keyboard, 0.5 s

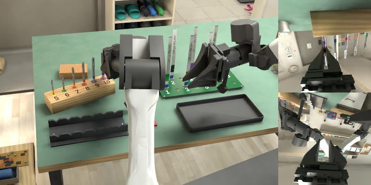R 166 551 785, -92 15 -35, 37 10 -92, 29. L -89 633 960, -64 23 73, -75 1 -66, 8. Camera 721, 3 60 80, 100 -5 0

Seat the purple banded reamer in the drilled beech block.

L> a2 f7 s4 k3 z23
